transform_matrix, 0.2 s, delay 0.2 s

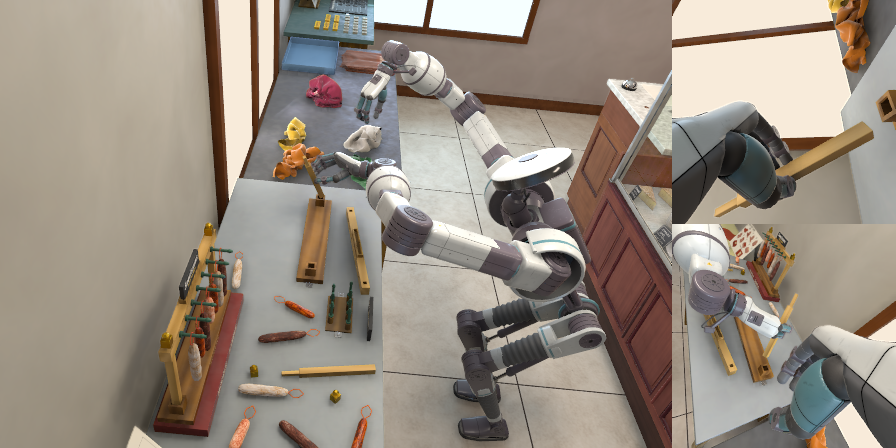R 657 -454 344, 0 0 -100, 70 72 0, 37, tips 22 29 153, 30 87 155, 6 86 154. L 837 -204 212, 87 30 -39, -44 84 -31, 15, tips 21 -40 153, 30 -75 154, 6 -76 154. Base. Camera 758 1468 1332, 0 -78 -62, -100 -6 8
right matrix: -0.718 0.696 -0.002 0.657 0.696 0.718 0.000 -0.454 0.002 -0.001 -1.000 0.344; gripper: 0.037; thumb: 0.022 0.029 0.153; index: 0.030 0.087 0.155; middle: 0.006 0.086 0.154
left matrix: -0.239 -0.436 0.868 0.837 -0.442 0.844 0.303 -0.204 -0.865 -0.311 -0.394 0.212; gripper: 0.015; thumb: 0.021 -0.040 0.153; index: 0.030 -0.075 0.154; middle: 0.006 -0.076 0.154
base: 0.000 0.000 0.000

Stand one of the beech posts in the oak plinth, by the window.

right matrix: -0.718 0.696 -0.002 0.657 0.696 0.718 0.000 -0.454 0.001 -0.001 -1.000 0.345
left matrix: -0.162 -0.232 0.959 0.822 -0.236 0.953 0.191 -0.243 -0.958 -0.196 -0.209 0.224; gripper: 0.000; thumb: 0.024 -0.059 0.147; index: 0.030 -0.063 0.150; middle: 0.006 -0.071 0.152
